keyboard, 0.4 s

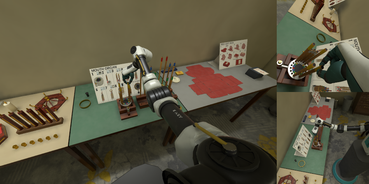R -72 505 614, -3 100 1, -100 -3 -5, 0, tips 16 38 124, 16 59 125, 7 45 63, -10 43 56, -22 42 51. Base. Head -32 44. Camera 762, 0 70 72, 100 0 0

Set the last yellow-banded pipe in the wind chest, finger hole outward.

> z6 thumb -1 -9 1 index -2 9 1
